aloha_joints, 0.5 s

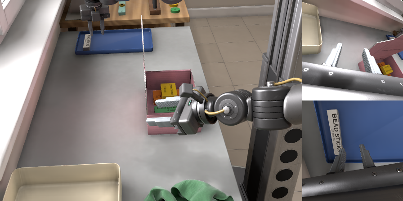R joints 18 12 9 73 26 -90 45, 504 -473 74, 1 -15 -99, -99 -12 0, 34. L joints -36 38 -4 121 -15 -4 40, 345 267 193, 76 -53 -38, -47 -85 25, 50. Torso joints 927. Base. Camera 429 1035 775, -8 -81 -58, -99 11 -3
[-0.631, 0.669, -0.078, 2.116, -0.269, -0.074, 0.705, 0.45, 0.313, 0.206, 0.159, 1.277, 0.451, -1.576, 0.781, 0.31, 0.927, 0.000, 0.000, 0.000]

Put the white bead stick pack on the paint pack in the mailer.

[-0.634, 0.669, -0.077, 2.117, -0.268, -0.071, 0.704, 0.45, 0.536, 0.218, 0.243, 0.838, 0.422, -1.344, 0.868, 0.31, 0.927, 0.000, 0.000, 0.000]
